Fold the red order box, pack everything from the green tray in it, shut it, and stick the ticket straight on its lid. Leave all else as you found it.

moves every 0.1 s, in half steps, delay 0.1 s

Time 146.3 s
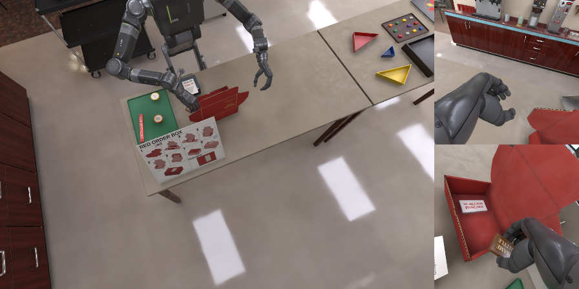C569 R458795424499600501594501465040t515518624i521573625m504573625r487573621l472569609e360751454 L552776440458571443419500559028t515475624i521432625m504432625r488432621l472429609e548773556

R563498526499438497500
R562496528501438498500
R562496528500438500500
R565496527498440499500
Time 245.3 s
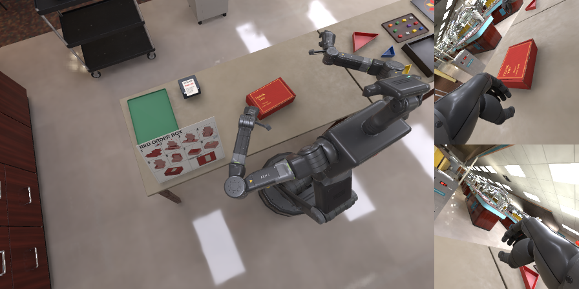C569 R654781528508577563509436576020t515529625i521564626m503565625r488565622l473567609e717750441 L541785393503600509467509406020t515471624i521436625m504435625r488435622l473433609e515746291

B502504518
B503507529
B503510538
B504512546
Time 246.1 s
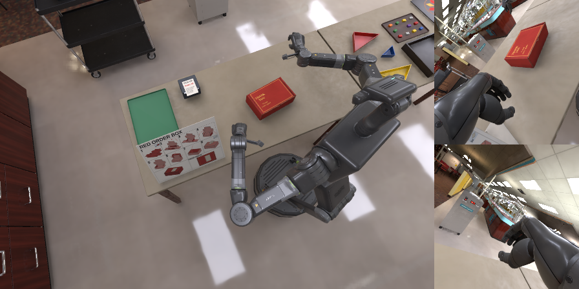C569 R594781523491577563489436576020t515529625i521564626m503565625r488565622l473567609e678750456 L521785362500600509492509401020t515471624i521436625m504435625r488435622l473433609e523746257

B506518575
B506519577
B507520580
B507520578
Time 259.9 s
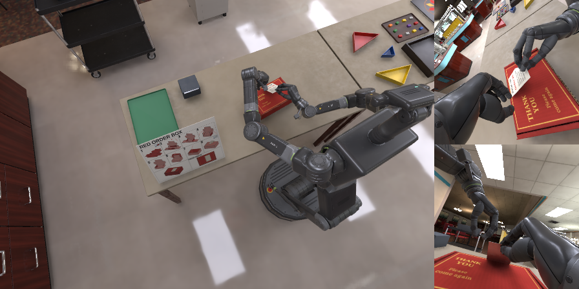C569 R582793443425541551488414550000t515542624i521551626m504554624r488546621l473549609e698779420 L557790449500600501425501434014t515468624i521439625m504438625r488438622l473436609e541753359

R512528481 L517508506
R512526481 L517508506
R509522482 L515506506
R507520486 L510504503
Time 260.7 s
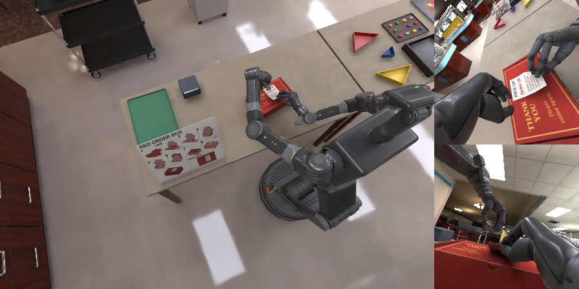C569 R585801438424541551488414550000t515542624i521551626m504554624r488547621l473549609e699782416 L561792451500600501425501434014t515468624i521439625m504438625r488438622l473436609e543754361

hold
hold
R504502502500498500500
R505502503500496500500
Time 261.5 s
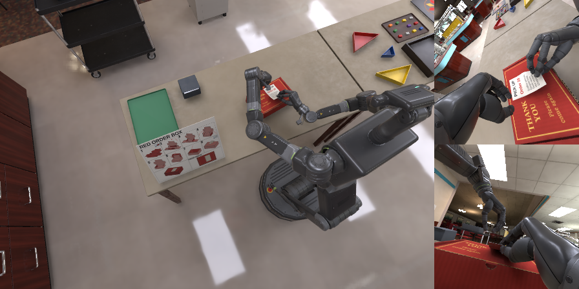C569 R586801439422541548485414550000t516542624i522551626m504554624r487547621l473549609e701781418 L561792451500600501425501434014t515468624i521439625m504438625r488438622l473436609e543754361

hold
R503500499 L524512506
L546526515
L557534516
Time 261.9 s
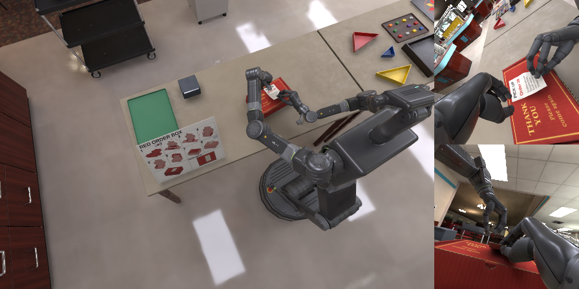C569 R586801439422541548485414549000t515541624i522551626m504554624r487547621l473549609e701781418 L566795453500600500425500434014t515468624i521439625m504438625r488438622l473436609e546755363

L551532515
Rt501513495m500496499 L537534510
L520532506
R500500500 L506530501
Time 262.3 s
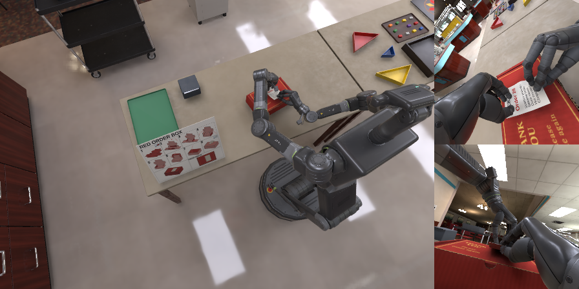C569 R586801439422541548485414549000t515542624i522551626m504554625r487547621l473549609e701781418 L574803455500600500425500434014t515468624i521439625m504438625r488438622l473436609e551758365

L501524498500502500500
L501516494
L502516492
Ri499492497r501495498 L506516485
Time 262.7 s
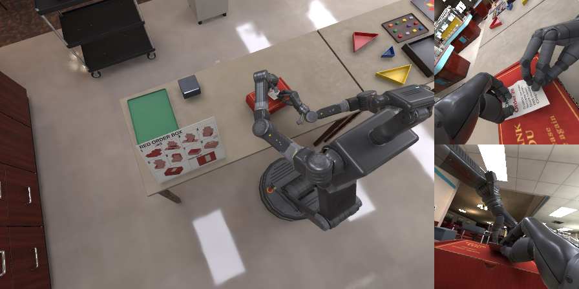C569 R586801439422541548485414549000t515541624i522551626m504554625r487547621l473549609e701781418 L574804455500600501424501435014t514468624i521439625m504439625r488438622l473436609e552758365

L509516478
L514516473t503500501
L515516472
R499496502 L512518472t503500501i501498501
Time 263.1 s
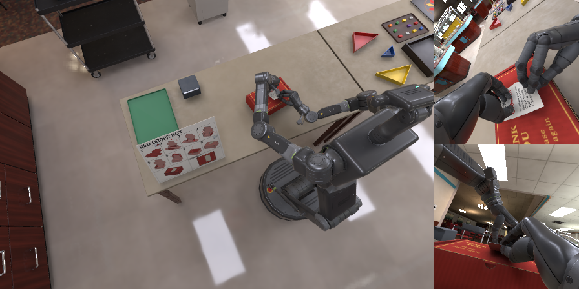C569 R586801439422541548485414549000t515541624i522551626m504554625r487547621l473549609e701781418 L576804453500600502424501435012t512467624i520440625m504438625r488438622l473436609e549761362

R499492506499500502500t500510497i499494498m500497499 L510520476t505501501
Rt500504499i500498500m500500499r501498499 Lt506502501
R499494502t499500500i500501500m500502501r500500499l500501500 L504518488t507503501i501497501
Rt500500499i500501500m500503500r500501500l500502500 Lt508503501
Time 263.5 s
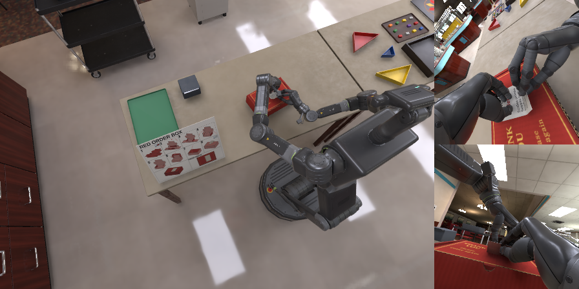C569 R586801440422541548486414550000t515539625i522553626m504553624r487548621l473549609e701780418 L577804451500600502424501435012t511466624i521440625m504438625r488438622l473436609e549762360

Rt500499500i500504501m500504501r500502500l500503500 Lt509504501
Rt500499499i500503500m500504500r500502500l500503500 Li501497501
Rt500497499i500509499m500506500r500502498l500507500 Lt508504501
Rt500494499i499505498m500505500r500514501l500509500
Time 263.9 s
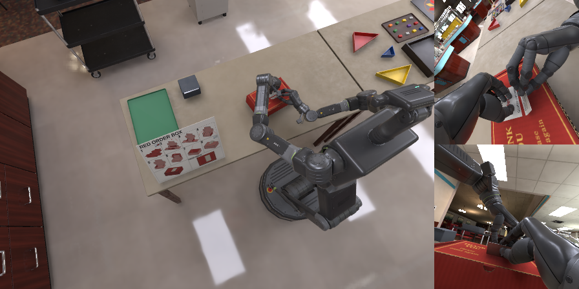C569 R586801440422541548486415550005t515536625i522554627m504558625r487550621l473553609e701780418 L577804451500600501424501435013t516467624i522439625m504439625r488438622l473436609e549762360

Rt500494499i499505498r500512501 Lt505504501i500497501
Rt500495500i500505500l500506500 Lt503504501
Ri500504501l500504500
hold
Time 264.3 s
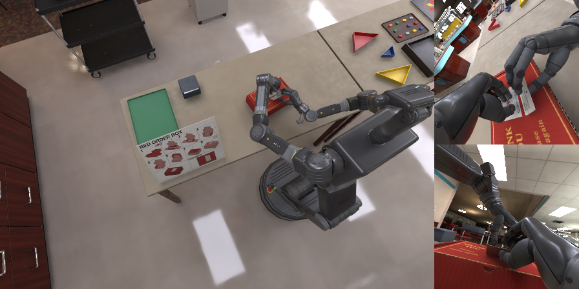C569 R586800440422541548486414550016t515530624i521561625m504562625r487562622l473562609e701780418 L577804450500600501424501435013t518467624i521439625m504439625r488438622l473436609e549762360

Lt502504501
Rt501500500 Lt501505501i500496501
hold
Lt500505501
Rt501501501 Lt500505502
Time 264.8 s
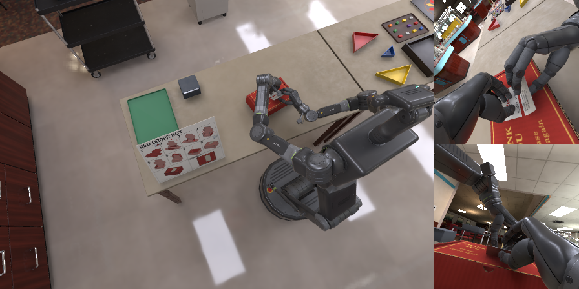C569 R586800440422541548486414550017t515529624i521561626m504562625r487562622l473564609e701780418 L578804450500600501424501435013t517467624i521439625m504439625r488438622l473436609e549762360

Rt501502501
Lt499505502
hold
hold
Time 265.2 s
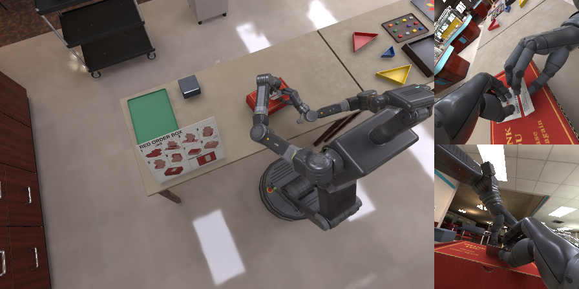C569 R586800440422541548486414550015t515531625i521561626m504562625r487562622l473564609e701780418 L578804450500600501424501435014t516467625i521437626m504438625r488438622l473436609e549762360

R500500496
R502500492 Lt500505501
R504500488t501501499
R504498488t501502499 Lt499506501i500499500
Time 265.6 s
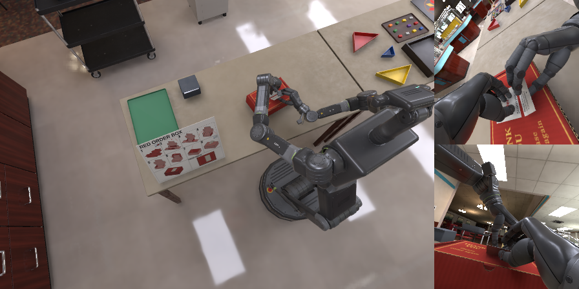C569 R586801439422541548486414550017t514530625i521561626m504562625r487562622l473564609e701781418 L578804450500600501424501435014t516467625i521437626m504438625r488438622l473436609e549762360

R507498486
R510496480t502504499e506498501
R515494476t503505499 Li500500501
R514494478 Lt497505501i500501500
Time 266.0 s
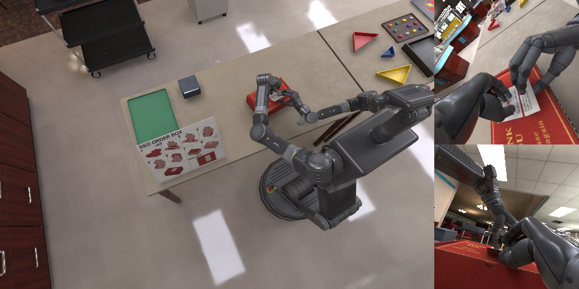C569 R587801437422540548486414550018t513529625i521561626m504562625r487562622l473564609e702781417 L578804450500600501424501435016t518468625i521437626m504439625r488438622l473436609e549762360

R509496482t503506498 Lt495504500
Lt495503500
Rt504506498 Lt494503500
Lt494502500
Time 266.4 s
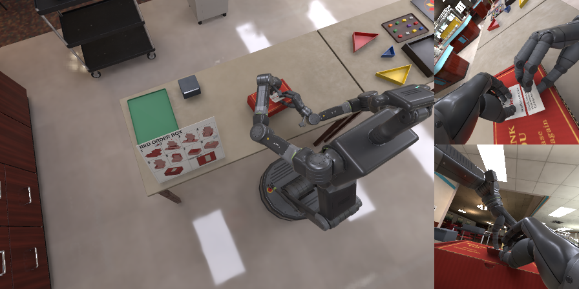C569 R589801435422541548486414550016t514530624i521561626m504562625r487562622l473564609e703781417 L578804450500600500424501435016t518470625i521438626m504439625r488438622l473436609e549762360

Lt493502500
R505496491 Lt493501500
R506496488 Lt492501500
R509496482
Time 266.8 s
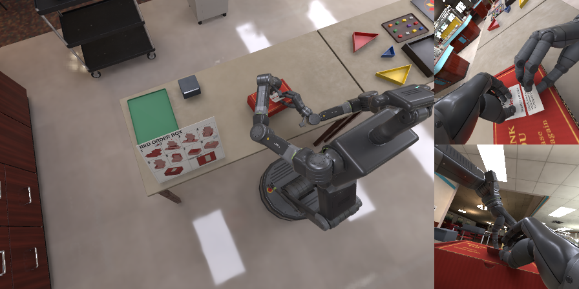C569 R589801434422541548486414550015t515531624i521561626m504562625r487562622l473564609e703781417 L578804450500600501424501435016t517470625i521438626m504439625r488438622l473436609e549762360

R511496479 Lt492500500i500501500
R513498480t500500501
R509498482t498498501 Lt493500500
R510496480 L493518496
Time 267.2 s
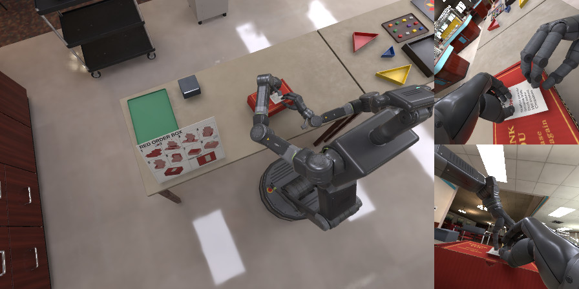C569 R592800430422540548486414550012t517534624i521561626m504562625r487562622l473564609e706782415 L578804450500600501424501435015t514469624i521439626m504438625r488438622l473436609e549762360

R512494481
R506496488
Lt495501500
hold
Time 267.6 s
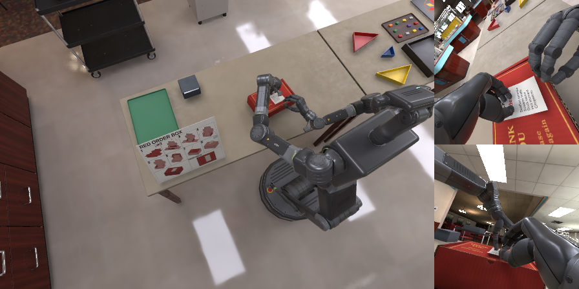C569 R594799427422541548486414550014t515533624i521561626m504562625r487562622l473564609e707782414 L578804450500600501424501435014t514468624i521439626m504438625r488438622l473436609e549762360

Lt496501500
Li500500499
Lm500501500
Lt497501500
R496502503
Li500500501
hold
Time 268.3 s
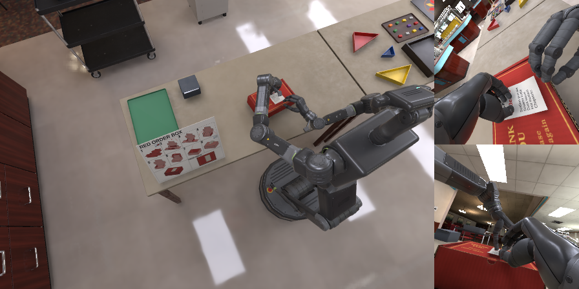C569 R593800427422541548486414550014t515533624i521561626m504562625r487562622l473564609e707782414 L578804450500600501424500435013t514468624i521439625m504439625r488438622l473436609e549762360

Lt498501500m499500500
hold
R512492499t500494500i500506499m500506500r501506500l500506500 L496516494
R536482496t500488500i500511499m500511500r501511500l500512500 L501514489500504500500m500499501
R554474501500498491500t500487500i500512500m500512500r500512500l500512500e555466515 L507514481500506500500i500499500e490506488
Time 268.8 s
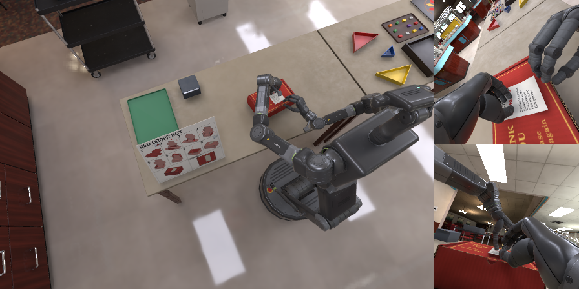C569 R595798427422541548486414550019t515530624i521564625m504564625r487565622l473566609e710781415 L578804449500600501424501435013t513468624i521439625m503439625r488438622l473436609e548763360

R559472508500494478500e567444528 L510514476t500501501
R558472514499490468500 L512514472
R559474517499490463500 L513514471t505502501m501498500
R559472517500490464500 L514514469t507503501
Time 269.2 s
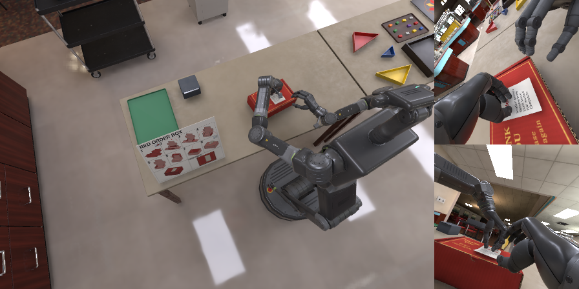C569 R608794429428554544469419549040t515519624i521574625m504574625r487575622l473576609e725767420 L580804446500600502423501437012t509466624i521439625m503440625r488438622l473436609e546764356

R557474516500490464500 L513514466t508503501
R556474518500490466500 L512514468t509504502m500499501
R556474518500490466500 L512514468
R543480513499492472500 L511514470t507504501
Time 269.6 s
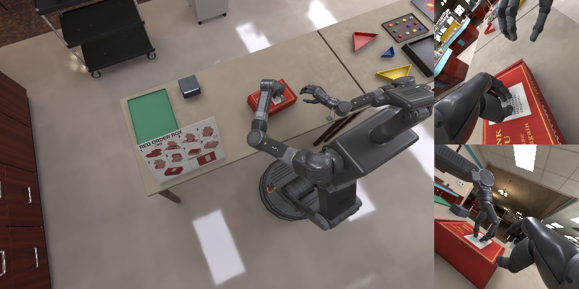C569 R621789433442571539445430546040t515519624i521574625m504574625r487575622l473576609e738750422 L583804441500600502422501437013t513467624i521439625m504438625r488438622l473436609e544766352

R521490504 L510514471t507504501m500501500
R503498499 L508514475
L505514482
L502508487t504504501
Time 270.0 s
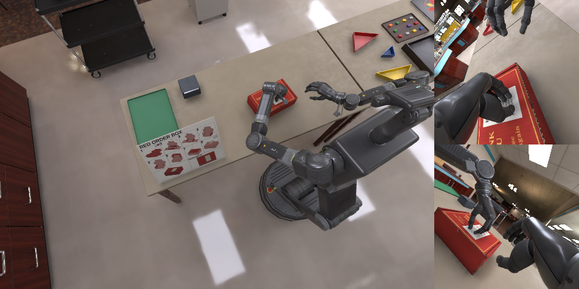C569 R626787434447577537438436545040t515519624i521574625m504574625r487575622l473576609e741746421 L586805437500600502422501437013t516467624i521438625m504439625r488438622l473436609e543768350

L501498489i500501500m500499500
L497478489
L492450494t500502501
L473434486500494500500t496498500
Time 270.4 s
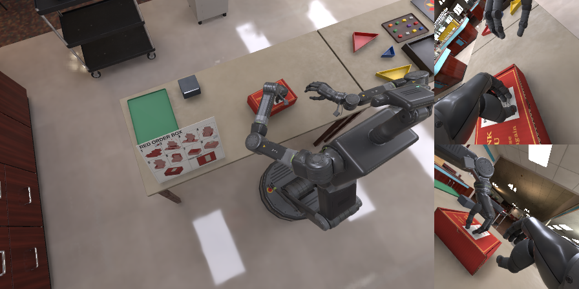C569 R626788434447577537438436545040t515519624i521574625m504574625r487575622l473576609e741746421 L585802436500600501422500437017t520471625i521439625m504438625r488438622l473436609e542766350

L440436472500484500500
L415442461500478500500t496497499
L407450454498476499500i500499500
L410456456498476499500
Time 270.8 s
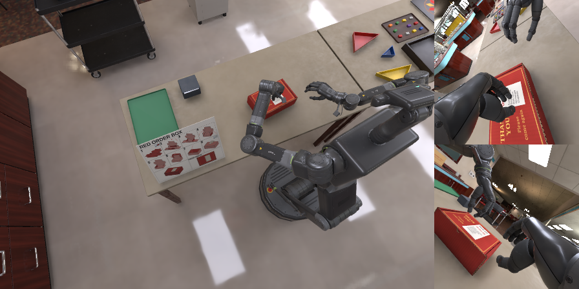C569 R626788434447576537438436545040t515519624i521574625m504574625r487575622l473576609e741746421 L572789430500600501431501428014t516468625i521439625m504438625r488438622l473436609e532762341

L421464462500478500500
L444474473500484500500
L473488486
hold
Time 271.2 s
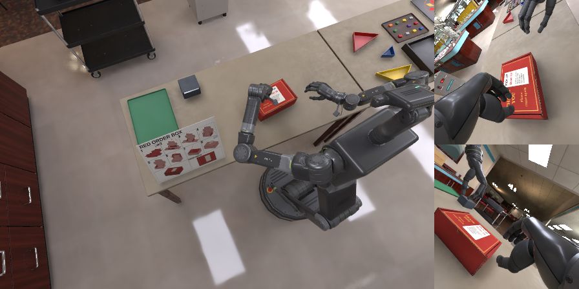C569 R625787434447576537438436545040t515519624i521574625m504574625r487575622l473576609e741746421 L558782423500600501441501419014t515468624i521438625m504438625r488438622l473436609e527759333

hold
hold
hold
hold
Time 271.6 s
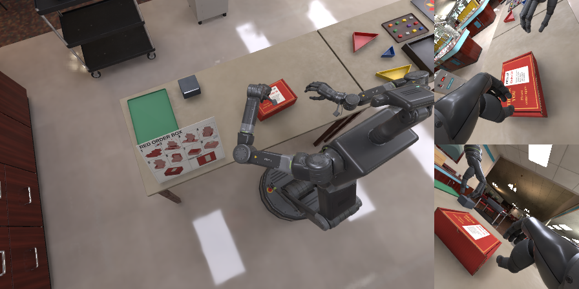C569 R625788434447577537438436545040t515519624i521574625m504574625r487575622l473576609e741746421 L558782423500600501441500419014t515468624i521438625m504438625r488438622l473436609e527759333

R502496496
hold
hold
R499498497
hold
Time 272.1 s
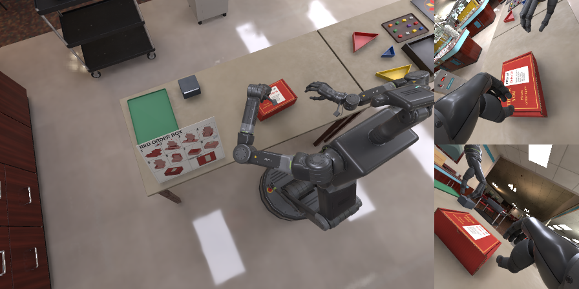C569 R626787434447576537438436545040t515519624i521574625m504574625r487575622l473576609e741746421 L558782423500600501441500419014t515468624i521438625m504438625r488438622l473436609e527759333

hold
hold
hold
hold
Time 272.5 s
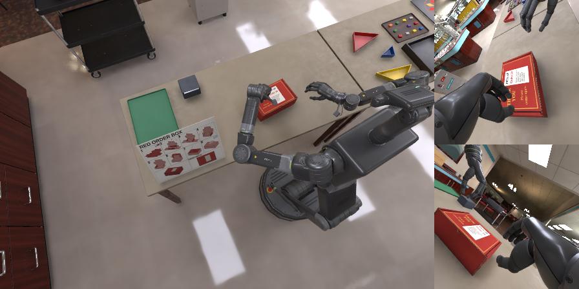C569 R626787434447577537438436545040t515519624i521574625m504574625r487575622l473576609e741746421 L558782423500600501441500419014t515468624i521438625m504438625r488438622l473436609e527759333

hold
hold
hold
hold
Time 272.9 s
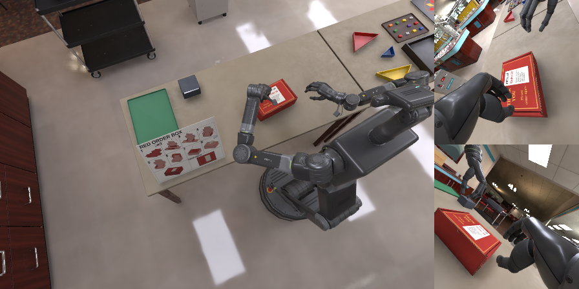C569 R626787434447577537438436545040t515519624i521574625m504574625r487575622l473576609e741746421 L558782423500600501441500419014t515468624i521438625m504438625r488438622l473436609e527759333

done
